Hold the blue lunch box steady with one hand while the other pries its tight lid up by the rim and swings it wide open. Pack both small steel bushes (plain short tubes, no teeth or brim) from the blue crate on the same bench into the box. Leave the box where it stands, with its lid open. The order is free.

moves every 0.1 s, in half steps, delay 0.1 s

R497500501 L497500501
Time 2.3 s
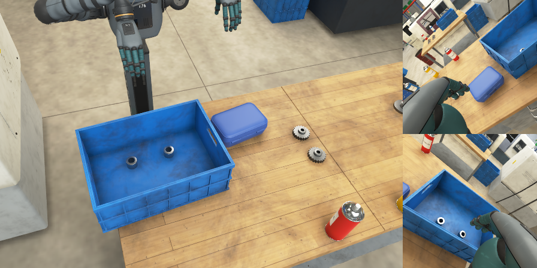C550 R454673472500600500533500406096t515488623i521606624m504606625r487607622l472604602e380645497 L527665530500600500467500594096t515512623i521394624m504394625r487393622l472396602e538647611

Rt507504501i500503499m500501500
Rt537527501i501509496m500509499r500504499
Rt557557487i503525486m500522495r499513495l497504497 L497498503
Rt548581466i505530479m500538483r497528485l494509493
Rt508585454i504527478m500534480r496530480l490516486
Rt485558465i503515485m501520484r496520485l491516485
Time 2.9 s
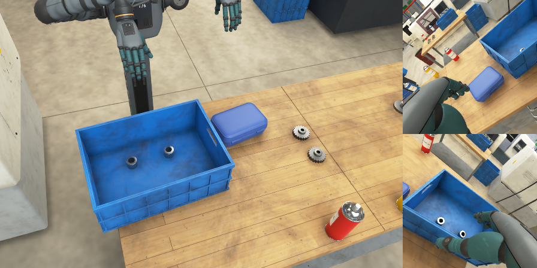C550 R454674472500600500533500406072t575543611i524628612m504632619r486622615l469607601e381645497 L527665531500600500467500594096t515512623i521394624m504394625r487393622l472396602e538647611

Rt480529483m501508492r498510491l494510489
Rt489509495r499504495
Rt493504499l499503496 Lr500501500
R504504508505502493500t495502499l499503497 L498510495496500499500t500494501i500506501m500506500r500506500l500504502
R515510516510504485500t497502499 L502528484491500496500t500489501i500511501m500512500r500512500l500509504
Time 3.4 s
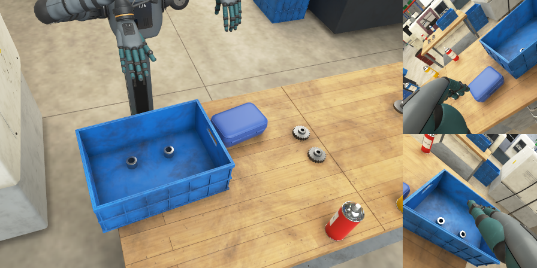C550 R454674472500600500533500406029t558602576i527640601m505653602r482644598l461620589e381645497 L527665531500600500467500594096t515512623i521394624m504394625r487393622l472396602e538647611

R526518521517504478500l499502497 L506544472488498493500t500488501i500512501m500512500r500512500
R535524526521504474500l500502498 L508554467484498492500t500488500i500512500m500512500r500512500l500504502
R542528531525508469500l500500499 L508562460481500493500t500496500i500501500m500501500r500506500l501505503
R549532535529510462500 L510570457478500492500t500485500i500507500m500504500r500505500l501507503
R552536537531508458500t501500500 L511578453476498491500t500496500i500503500m500505500r500503500l500507502
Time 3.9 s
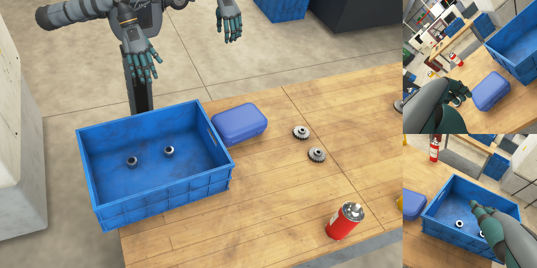C550 R462678478518597514530508405028t556604575i527640601m505653602r482644597l460624584e381651495 L529676523504599489466512593072t515497624i521411626m504409625r488410622l472404606e543659609

R554538537531508458500 L511582447474498490500m500505500r500503500l500504501
R554540539531510458500t501500500 L514586445473498488500t500496500i500502500e498626471
R555540540533510459500t499500500 L515586448473498488500t500501500i500501500m500501500e483614487
R555540540533510459500t499500500 L515586450473498488500t500502500
R557540543531510458500t499500500 L515588448471498487500
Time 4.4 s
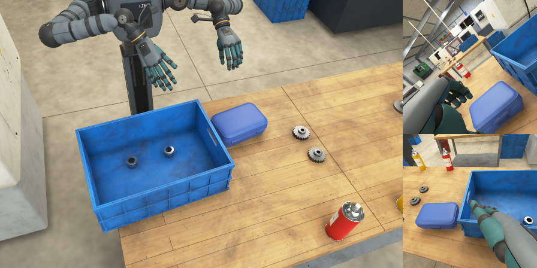C550 R481689490558572538528526408028t556604574i527640601m505653602r482644597l460623585e380665491 L534701506514592464468539586059t515488625i521415626m504414625r488414622l472412609e545691602

R557542541531510458500i500503496 L515590450466498487500
R557544541531510458500 L516590452463498486500
R559556537533510457500 L512584462461498483500
R561570531533510459500 L508574473462498481500
R553582518526508465500 L503560486464498482500
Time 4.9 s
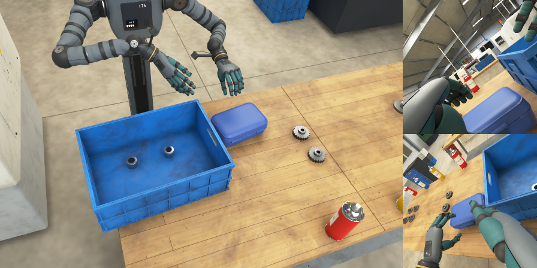C550 R497698500581535547533539414028t555604574i526640601m505653602r482644597l460623585e385688491 L538722492523576439472565571062t515492625i521415626m504414625r488414622l472412609e526721603

R540592500518506475500 L500546494467500485500
R527590485509504486500 L498536499471500487500
R515580478504504495500 L497528501476500489500
R507564477 L497518503481500493500
R504548482 L497512503483500494500
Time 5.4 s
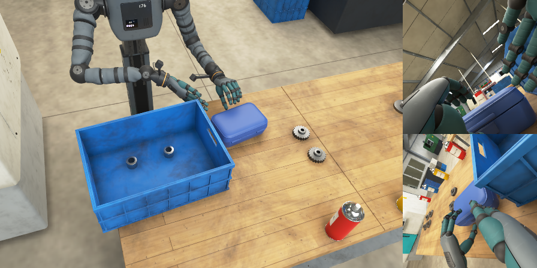C550 R510722500588504546539546420028t555604574i526640601m505653602r482644597l460623585e391712501 L539735488532548419483588545062t515492624i521415626m504414625r488414622l472412609e497739600

R502528490e507508505 L497508501489500496500
R500512496e503506503
Re502502501 L499498502
R497498501
hold
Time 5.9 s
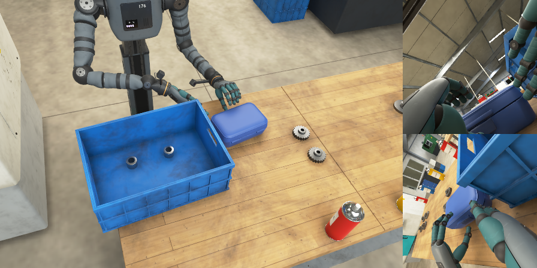C550 R511729497589505546539546420028t555604574i526640601m505653602r482644597l460623585e393714502 L539737488534540415485591538062t515492624i521415626m504414625r488414622l472412609e490741597

hold
hold
R495498502 L495498502
hold
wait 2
R505504493 L505496493500498500500
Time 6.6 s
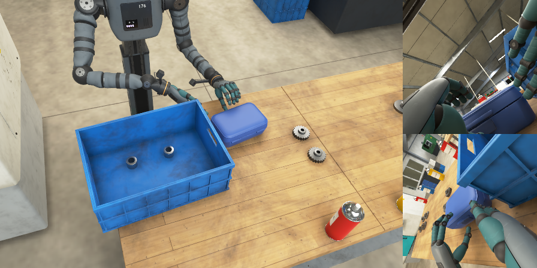C550 R511729498589505546538546420028t555604574i526640601m505653602r482644597l460623585e392715502 L539737488534541415485591538062t515492625i521415626m504414625r488414622l472412609e490741597

R513508488501498498500 L510496485
R516506487 L509496482
R513504488501500498500 L509496486
R512502492 L508496490
R510500495 L505496491500498500500
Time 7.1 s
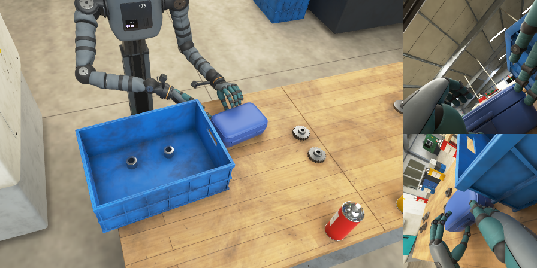C550 R514730494589503546540546421028t555604574i526640601m505653602r482644597l460623585e396712501 L541737484534541415485591538062t515492624i521415626m504414625r488414622l472412609e492741593

R508498495 L505498491
R506498496 L503500493
hold
hold
hold
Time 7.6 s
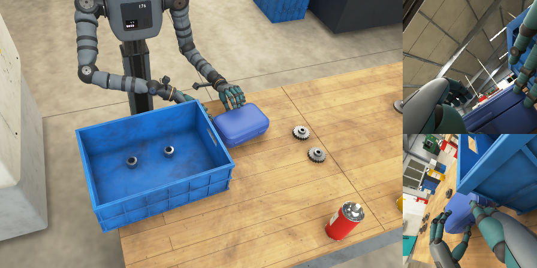C550 R517731493589503546540546421028t555604574i526640601m505653602r482644597l460623585e399711500 L543736482535541416484591538063t515492624i521415626m504414625r488414622l472412609e493741591

hold
R500500496 L499498497
R502500490502500501500 L498498495
hold
R498498499
hold
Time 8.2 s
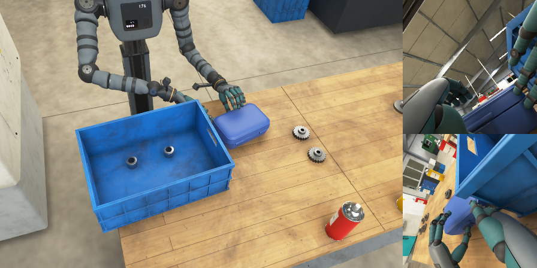C550 R517731491589503546539547421028t555604574i526641601m505653602r482644597l460623585e400709499 L543736481535541416484591538063t515492624i521415626m504414625r488414622l472412609e493741590

hold
R499498502 L498498499
L500500496
L501500496
R500498504 L501498498
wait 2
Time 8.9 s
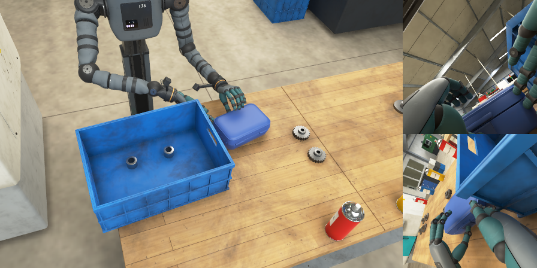C550 R518731491589503546539547421028t555604574i526641601m505653602r482644597l460623585e400709499 L544736481535541416484591538063t515492624i521415626m504414625r488414622l472412609e494741589

R497498501
hold
L497496501
L496490500499502497500
R499498502499500497500 L495484502
L495480502t500499500
R499498504 L497478501
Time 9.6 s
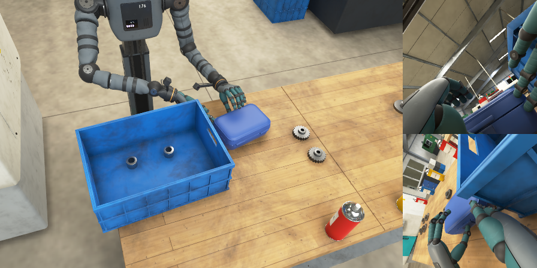C550 R518731491589503546540547421028t555604574i526641601m504653602r482644597l460623585e401709499 L543735480535540415485592537063t515493624i521415626m504414625r488414622l472412609e495741589

R499498504 L498476499
R500498504 L498472499
L501466496
R499498502 L502460494
R499496502 L504456491t500498500
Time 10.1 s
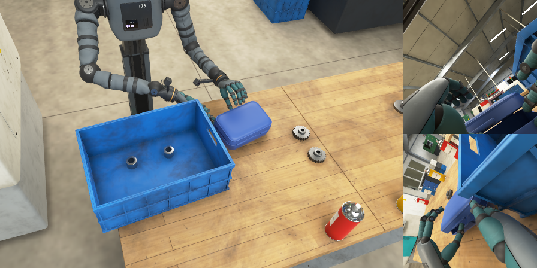C550 R519730491589503546540546421028t555604574i526641600m504653602r482644597l460623585e401710499 L544728480534540415485592538063t515493624i521415626m504414625r488414622l472412609e499740590

R501492503 L504456489
R501478503 L503468493
R501466503 L501486498
R506472500 Lt500500499
R511490500 L497498501t500501500
